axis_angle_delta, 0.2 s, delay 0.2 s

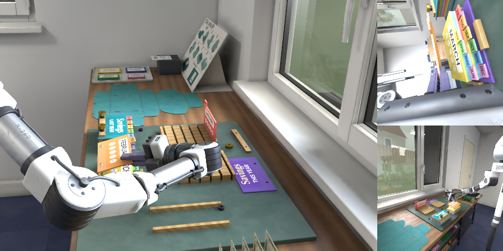R 566 114 107, -84 50 -22, 25 0 -97, 3. Base. Camera 540 -859 627, 17 90 -40, 98 -18 2

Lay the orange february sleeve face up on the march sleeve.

position: 0.0 0.0 -2.1; rotation: 0.35 -0.93 -0.09 0.5; gripper: 0.0
